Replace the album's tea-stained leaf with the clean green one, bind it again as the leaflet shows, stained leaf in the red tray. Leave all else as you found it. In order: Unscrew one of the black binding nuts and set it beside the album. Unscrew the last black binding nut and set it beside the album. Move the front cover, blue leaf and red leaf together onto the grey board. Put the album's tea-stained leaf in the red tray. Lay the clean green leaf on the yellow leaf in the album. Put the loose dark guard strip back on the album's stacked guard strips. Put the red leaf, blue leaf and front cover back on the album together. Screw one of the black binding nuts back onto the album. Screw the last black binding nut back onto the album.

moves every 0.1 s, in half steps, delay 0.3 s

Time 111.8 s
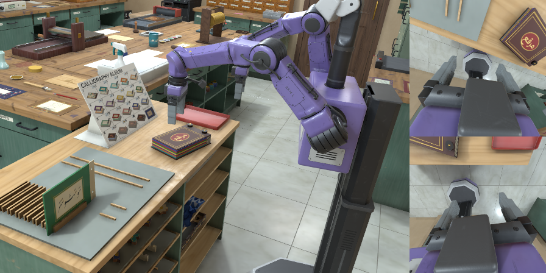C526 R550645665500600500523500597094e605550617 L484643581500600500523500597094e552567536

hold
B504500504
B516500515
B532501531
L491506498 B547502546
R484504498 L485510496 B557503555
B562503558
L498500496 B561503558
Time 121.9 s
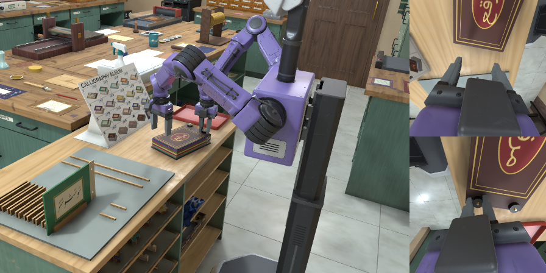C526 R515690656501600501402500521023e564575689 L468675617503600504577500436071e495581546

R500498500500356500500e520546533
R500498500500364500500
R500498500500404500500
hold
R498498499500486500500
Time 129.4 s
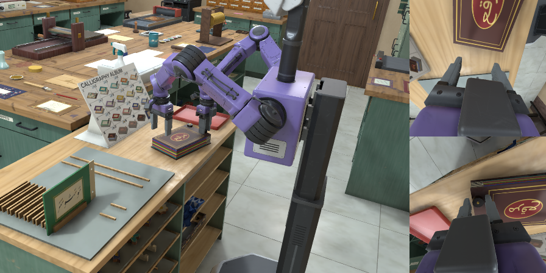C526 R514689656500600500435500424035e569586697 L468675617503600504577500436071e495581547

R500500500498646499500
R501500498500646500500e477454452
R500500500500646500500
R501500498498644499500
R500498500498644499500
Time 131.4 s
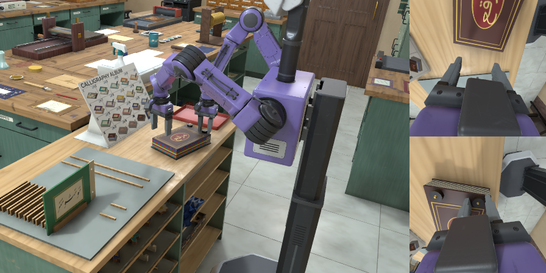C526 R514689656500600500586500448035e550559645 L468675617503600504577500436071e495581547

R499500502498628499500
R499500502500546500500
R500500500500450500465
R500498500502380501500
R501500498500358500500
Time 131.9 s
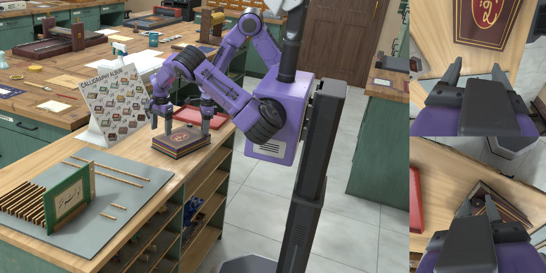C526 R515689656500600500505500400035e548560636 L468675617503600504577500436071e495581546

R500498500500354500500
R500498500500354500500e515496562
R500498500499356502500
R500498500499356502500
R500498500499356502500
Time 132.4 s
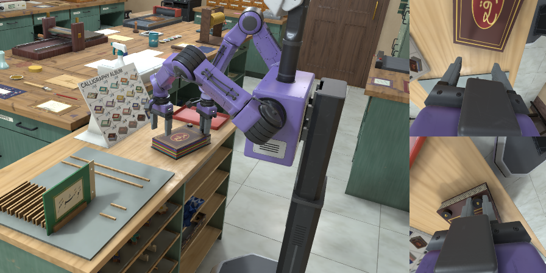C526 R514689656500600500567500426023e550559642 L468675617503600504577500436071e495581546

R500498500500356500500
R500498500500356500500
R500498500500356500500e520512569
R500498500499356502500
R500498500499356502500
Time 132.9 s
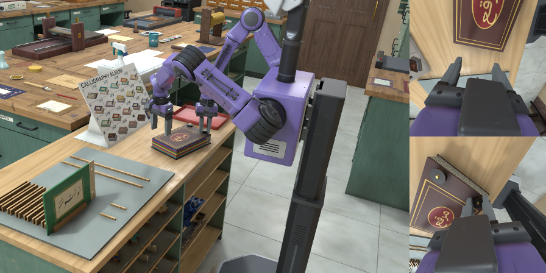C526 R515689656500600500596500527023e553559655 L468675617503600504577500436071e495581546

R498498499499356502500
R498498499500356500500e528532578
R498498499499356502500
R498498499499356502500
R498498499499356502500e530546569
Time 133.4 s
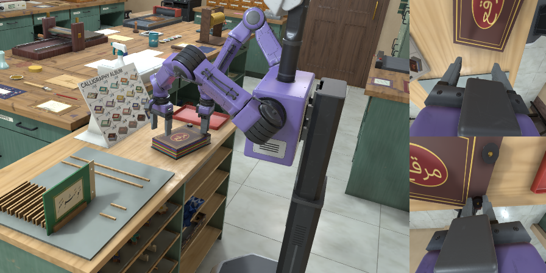C526 R515689656500600500519500598023e557563670 L468675617503600504577500436071e495581546

R500498497500356503500
R500498497499356502500e529550560
R500498497499356502500
R501498498499356502500e525550550
R501498498500356503500
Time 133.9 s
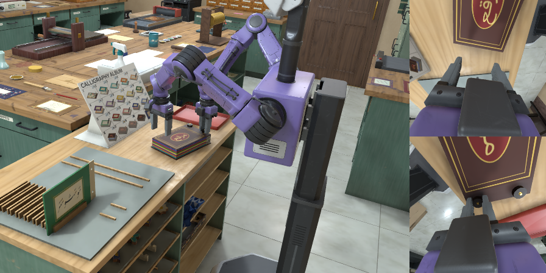C526 R514689656500600500414500552023e564574688 L468675617503600504577500436071e495581546

R501498498499356502500e523546538
R500498500500356500500
R500498500499356502500e520546530
R500498500500364503500
R500498500500404503500
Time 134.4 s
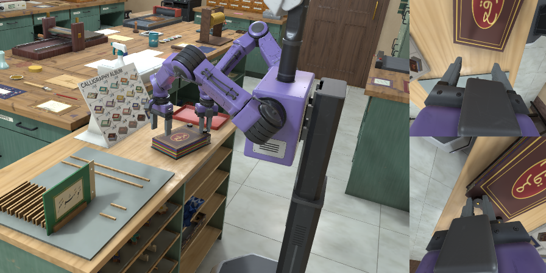C526 R514689656500600500410500456023e568582695 L468675617503600504577500436071e495581546

hold
R500498497500486500500
hold
hold
R501498498500550500512e500492497
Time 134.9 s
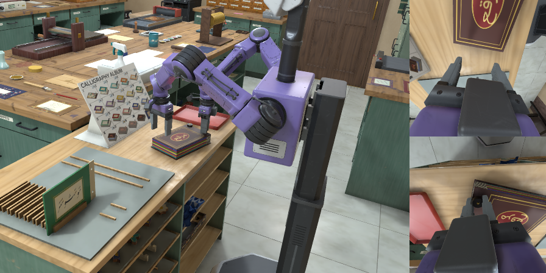C526 R514689656500600500474500403023e570589700 L468675617503600504577500436071e495581546

R501498498498598499500
R501498498498638499500
R500500500498644499500e487462475
R500500500500646500500
R500500500500644500500e483458467
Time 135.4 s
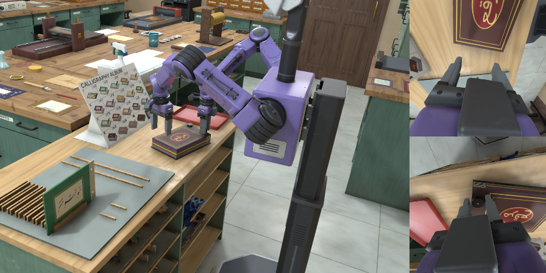C526 R515689656500600500453500412035e570588699 L468675617503600504577500436071e495581547

R500498500501644498500
R500498500500644497500e477456457
R498498499498646499500
R498500499498646499500e476456449
R501500498500644500500
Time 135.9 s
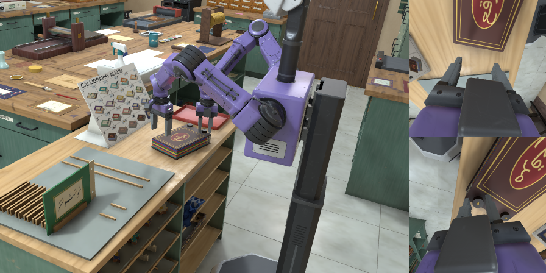C526 R515689656500600500400500503035e566578692 L468675617503600504577500436071e495581546

R500500500500644497500
R503500500500644497500e474460432
R500500500498644499500
R500500500500644500500
R500500500500644500500e478472430
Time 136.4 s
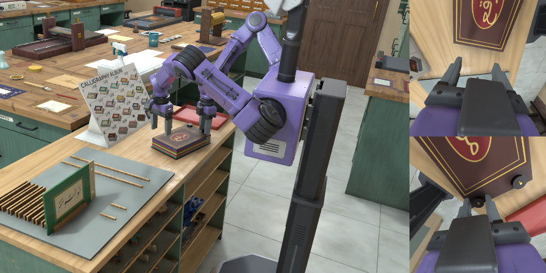C526 R514689656500600500458500591035e561568679 L468675617503600504577500436071e495581547

R500498500500644500500
R500500500498644499500
R500500500498644499500
R500500500498644499500
R500500500501644498500e484492445
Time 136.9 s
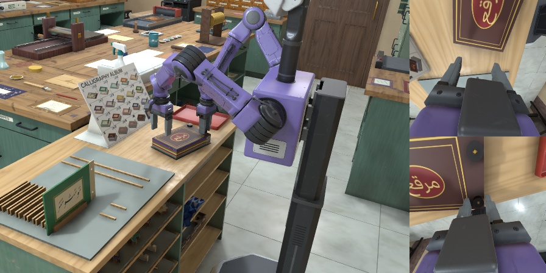C526 R514689656500600500563500578035e556561664 L468675617503600504577500436071e495581546

R500500500501644498500
R500500500500644500500
R500500500498644499500
R501500498498642499500
R500498500498642499500
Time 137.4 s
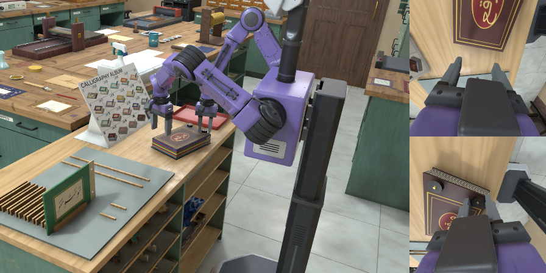C526 R514689656500600500598500479035e552559650 L468675617503600504577500436071e495581546

R500500500500644500500
R500500500500628500500
R501500498500546500500
R500498500500450500465
R500498500500380500500e512492550
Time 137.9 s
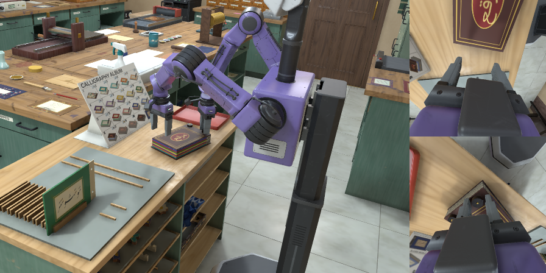C526 R514689656500600499525499403035e549559638 L468675617503600504577500436071e495581546

R500500500500358500500
R500500500500354503500
R500500500499354502500
R500500500499356502500
R500500500499356502500
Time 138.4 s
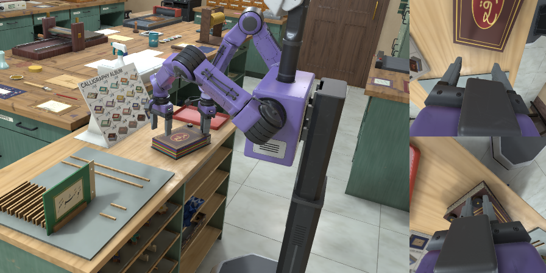C526 R515689655500600500549500413025e550559641 L468675617503600504577500436071e495581546

R500500500500356503500e518504562
R499500502500356503500
R499500502499356502500
R499500502499356502500
R500500500499356502500e522518573
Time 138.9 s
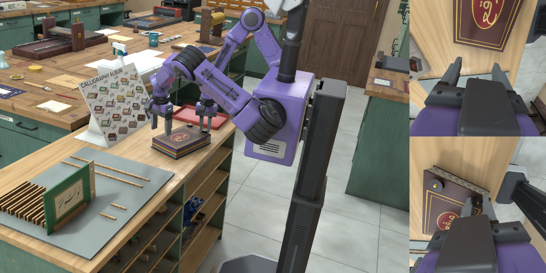C526 R515689655500600500599500516025e553559655 L468675617503600504577500436071e495581546

R500500500499356502500
R500498500499356502500
R500498500499356502500e529536580
R500498500499356502500
R500498500499356502500
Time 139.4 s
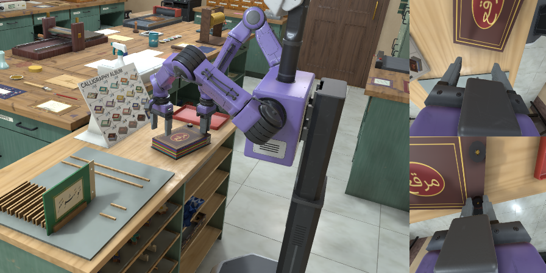C526 R515689656500600500540500592025e557562667 L468675617503600504577500436071e495581546

R500498500499356502500e529548568
R500498500499356502500
R500498500500356500500e529554563
R500498500499356502500
R500498500500356503500
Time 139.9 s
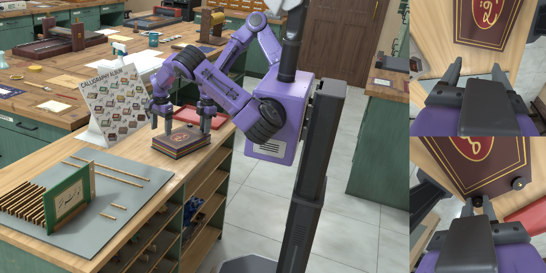C526 R515689656500600500436500577025e562570683 L468675617503600504577500436071e495581546

R500498500499356502500e521546539
R500498500500356503500
R500498500500356503500e520542530
R500498500500354503500
R500498500500362503500e517538523
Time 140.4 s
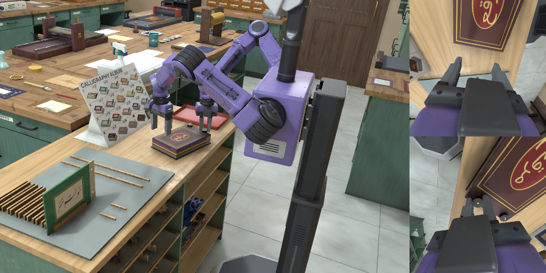C526 R515689656500600500403500477025e568581694 L468675617503600504577500436071e495581546

R500498500499404502500
R500498500499452502500
hold
hold
hold
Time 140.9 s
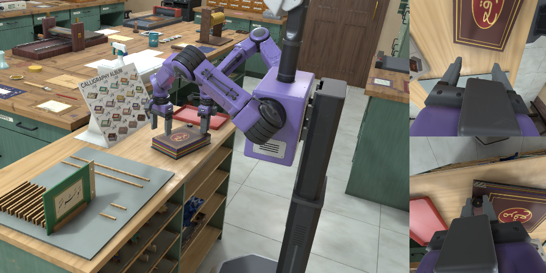C526 R515689656500600500470500405025e571589700 L468675617503600504577500436071e495581546

R500498500500542500510
R500498500500584500500e493482489
R501500498498616499500
R501500498498622499500
R501502498498622499500e486466476
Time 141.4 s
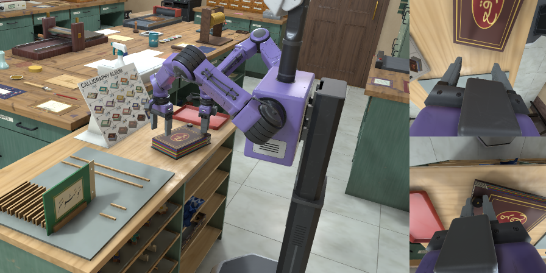C526 R514689656500600500471500404035e571589700 L468675617503600504577500436071e495581546

R500500500501622498500
R498500499501622498500e484466472
R498500499500622500500
R500500497500622500500
R503500500500622500500
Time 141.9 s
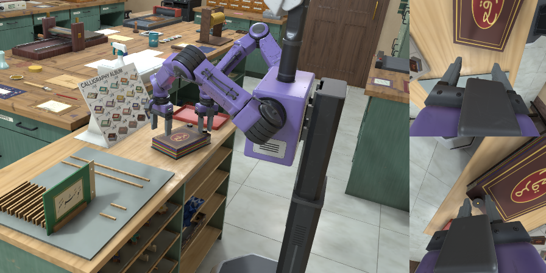C526 R515689656500600500407500464035e568582695 L468675617503600504577500436071e495581547

R500500500498622499500e480460457
R500500500498608499500
R500500500500534500500e495494494
R500500500500450500465
R500500500500386500500
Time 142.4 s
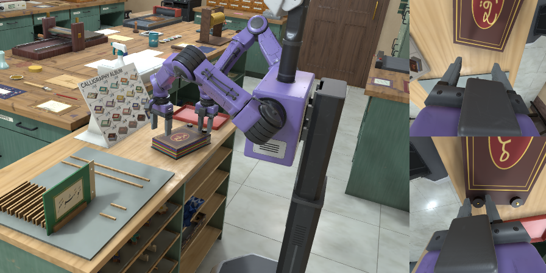C526 R515689656500600500416500554035e564573687 L468675617503600504577500436071e495581546

R499500502500366500500e523548548
R500500500502362501500
R499500502502362501500
R499498502499362502500e520544536
R499498502499362502500
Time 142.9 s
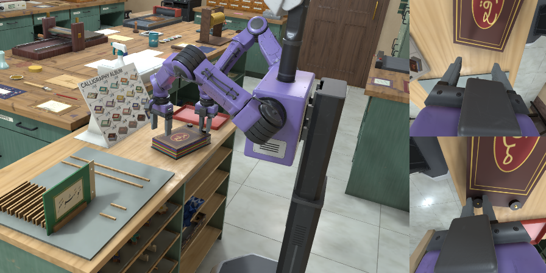C526 R515689655500600500404500528023e565577690 L468675617503600504577500436071e495581547

R499498502499364502500e520542530
R499498502500364503500
R499498502500364503500
R497498500500362503500e514532518
R497498500500362500500
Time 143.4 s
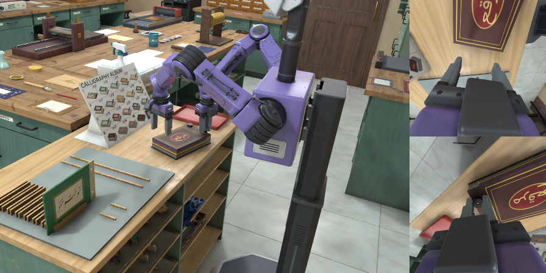C526 R515689656500600500428500431023e569586698 L468675617503600504577500436071e495581546

R497498500500364500500e512532517
R498498499500364500500
R498498499500372503500
R500498500500408503500
R500498500499454502500
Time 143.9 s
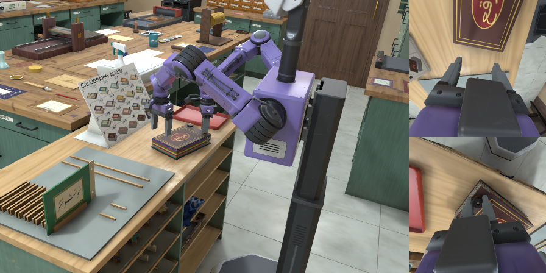C526 R515688656501600500534500406023e572594702 L468675617503600504577500436071e495581546

hold
hold
hold
R502480504500506500500
R505462506500516500500e522494504
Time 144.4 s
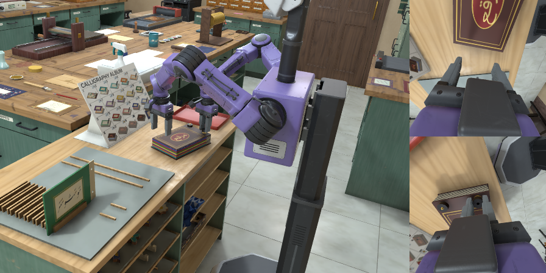C526 R515688656500600500575500434023e574596703 L468675617503600504577500436071e495581546

R505460509500556500500
R507474511501596498500
R507490511501626498500
R507494511500636497500e509472492
R507496513500638500500e511476493
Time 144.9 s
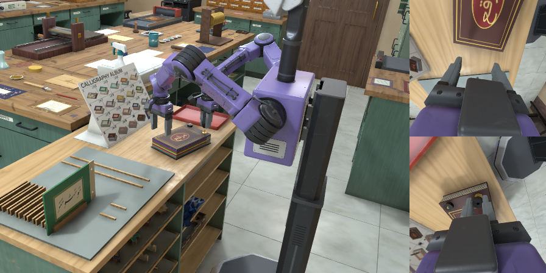C526 R515682657500600500554500416023e577594704 L468675617503600504577500436071e494581546

R509496515500638500500e512476491
R511498516501638498500e507472491
R511500516501638498500
R508500516501638498500
R509500517501638498500
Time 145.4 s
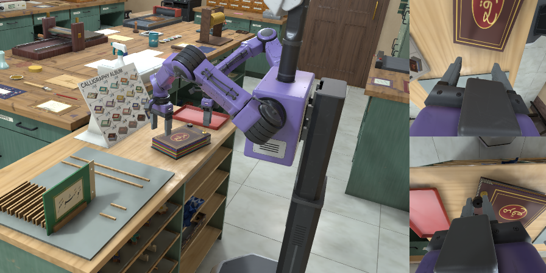C526 R517682660500600500464500407023e579589702 L468675617503600504577500436071e495581546

R509500515500638500500e503462480
R510502513500638500500e500462477
R509504512500638500500e494458472
R509512512501632498500e483460469
R507542511501604498500
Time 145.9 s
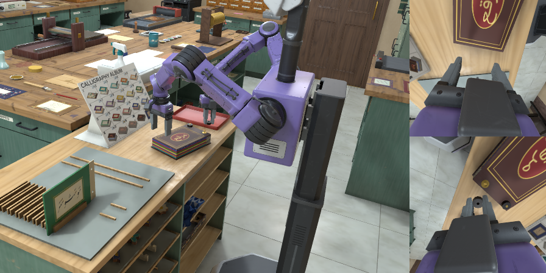C526 R519682664500600500401500486023e580581699 L468675617503600504577500436071e495581546

R507576511501570498500
R505598509500534500500
R502598507499514502500e439540503
R502570501
R501538498
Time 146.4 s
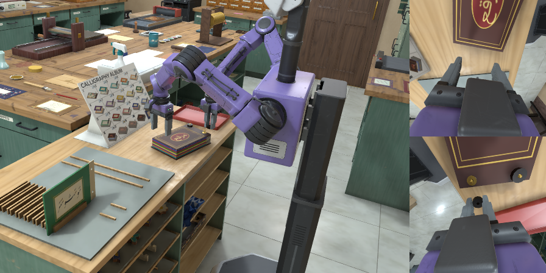C526 R521690666501600501421500562023e574575693 L468675617503600504577500436071e495581546

R501512498
R501502498500500500519
hold
hold
hold
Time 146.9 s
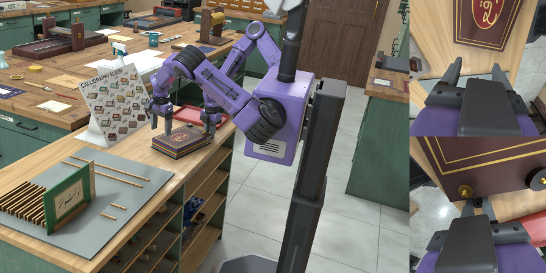C526 R521702666500600500423500564024e565581693 L468675617503600504577500436071e495581547

R500496500
R500474500
R500446500500502500500
R494414501500508500500e555460497
R492400501500522500500e560456491
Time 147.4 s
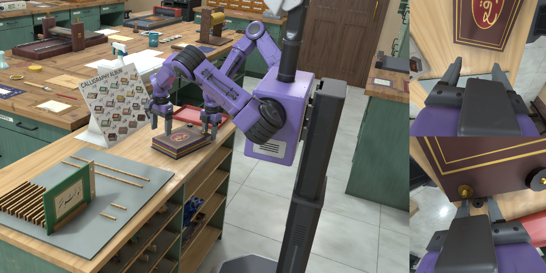C526 R521702666500600500424500564042e565581693 L468675617503600504577500436071e495581546

R484420501500558500500e533454477
R482456501500596500500e495454461
R478486503500624497500e465456447
R474498505500632497500e454460442
R471500505498632499500e452466440
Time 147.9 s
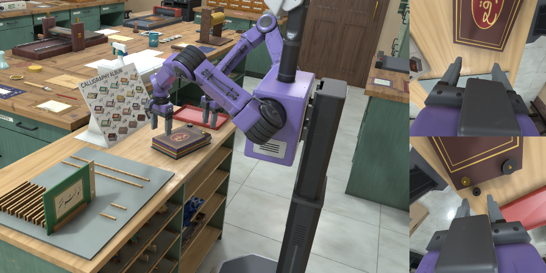C526 R519685667500600500439500579042e575573692 L468675617503600504577500436071e495581546

R472500504500632500500e454470439
R472498504500632500500e455474437
R474500505500632500500e457480439
R471500505500632500500e458484440
R471500505500632500500e460490441
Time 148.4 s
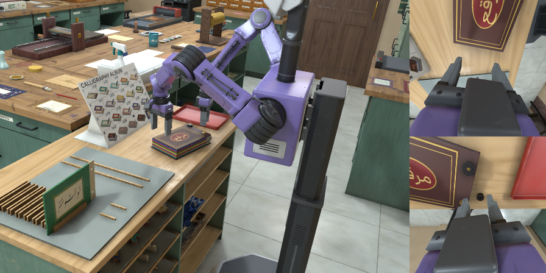C526 R513684668500600500543500590042e564563676 L468675617503600504577500436071e495581546

R472500504500630500500e460492441
R472498504500630500500e462496441
R474500505500630500500e463498443
R472500504501632498500e463504443
R472500504501632498500
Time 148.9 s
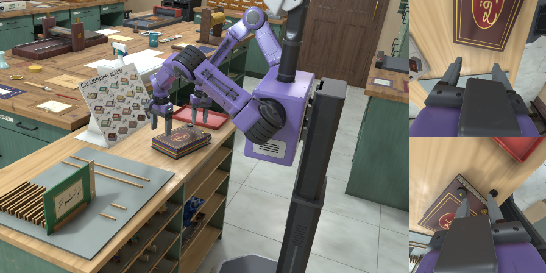C526 R506684669500600500599500512042e555561663 L468675617503600504577500436071e495581546

R472500504500630500500
R474500505502628501500
R476500504500620500500
R480500503500596500500
R485498503500566500500
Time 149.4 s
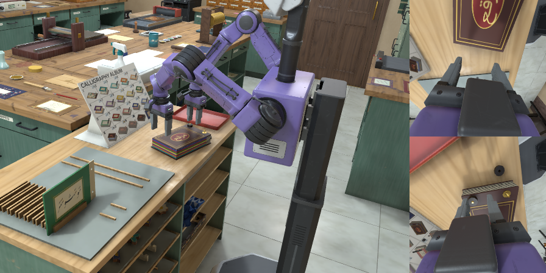C526 R501684669501600500570500429042e549562653 L468675617503600504577500436071e495581546

R492500501500534500500
hold
hold
hold
hold
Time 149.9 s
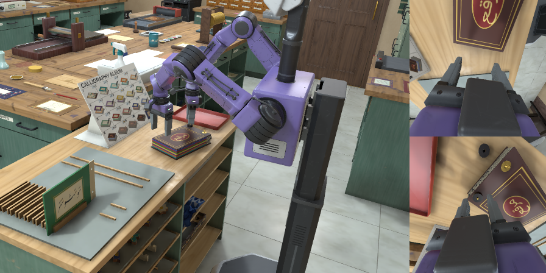C526 R497684670500600500519500402042e544564644 L468675617503600504577500436071e495581546

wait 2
R502514501502500501496
R502528501502500501494
R503534500
R500528500
hold
R500506500500500500464
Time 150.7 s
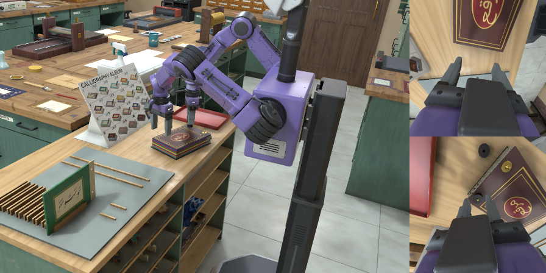C526 R497687670500600500519500402036e542566645 L468675617503600504577500436071e495581546

hold
hold
hold
R500500500500492500500
R500500500500452500500e509496525
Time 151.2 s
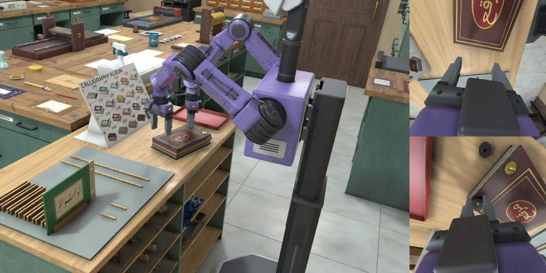C526 R497690670500600500519500402025e541567645 L468675617503600504577500436071e495581546

R500500500500404500500
R500500500500368500500
R501500498500356500500
R501500498500354500500e524500564
R501500498500354500500
R501500498498354499500
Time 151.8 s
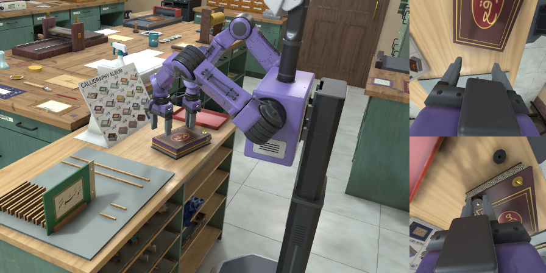C526 R497690670500600501560500420023e543567651 L468675617503600504577500436071e495581546

R501500498498354499500
R501500498498356499500
R501500498498356499500e529522570
R501498498498356499500
R501498498498354499500
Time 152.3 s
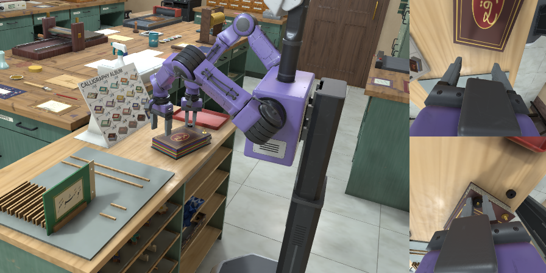C526 R497690670500600501598500519023e548568664 L468675617503600504577500436071e495581546

R501498498500356500500e530534569
R501498498500356500500
R501498498500356500500
R503498500500354500500e527546556
R503498500500354500500
